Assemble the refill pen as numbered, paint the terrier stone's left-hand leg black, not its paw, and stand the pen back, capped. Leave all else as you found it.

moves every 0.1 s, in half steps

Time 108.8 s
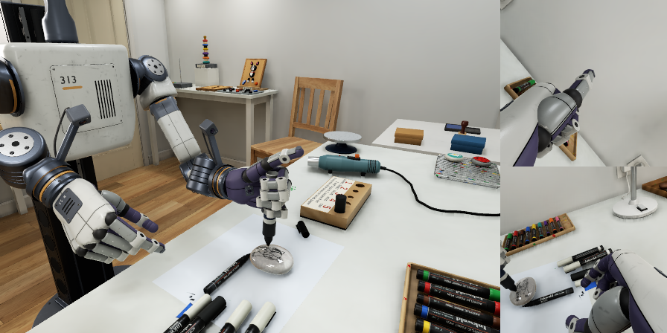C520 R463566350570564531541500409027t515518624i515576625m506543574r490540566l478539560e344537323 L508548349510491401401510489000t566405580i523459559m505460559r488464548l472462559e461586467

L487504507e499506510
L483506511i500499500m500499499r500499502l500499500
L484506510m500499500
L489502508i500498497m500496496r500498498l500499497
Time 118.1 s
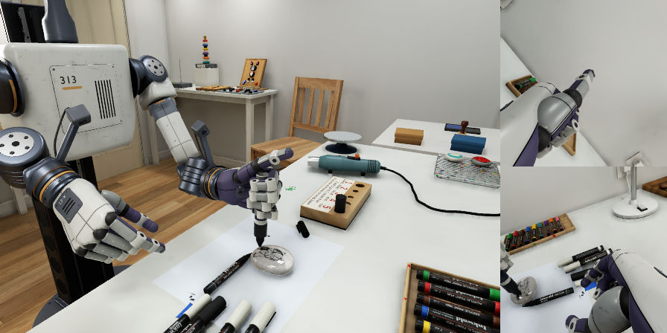C520 R463566350570564531541500409027t515518624i515576625m506543574r490540566l478539560e344537323 L505549349510491401401510489000t566405580i522459559m505461557r488464548l472462559e459588467

L501496501
L514492494
L521494490
L518496490
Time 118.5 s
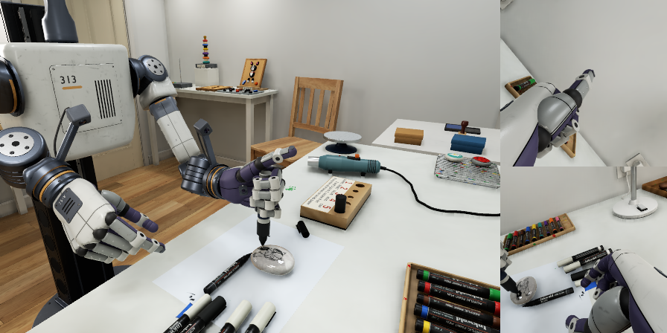C520 R463566350570564531541500409027t515518624i515576625m506543574r490540566l478539560e344537323 L506548349510491401401510489000t566405580i522459559m505461557r488464548l472462559e461586467

L507504496
L494506503
L489504508
L484504510
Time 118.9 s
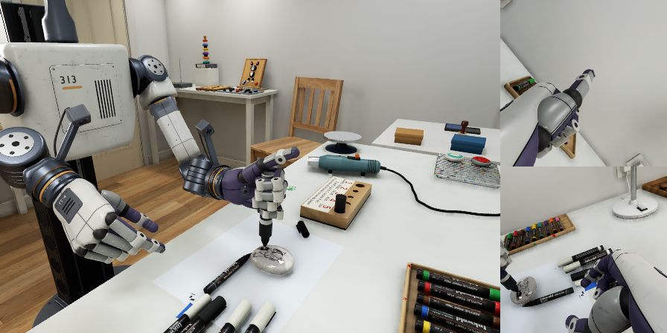C520 R463566350570564531541500409027t515518624i515576625m506543574r490540566l478539560e344537323 L506549349510491401401510489000t566405580i522459559m505461557r488464548l472462559e460587467

L487504510
L491500506
L500496500
L513492493
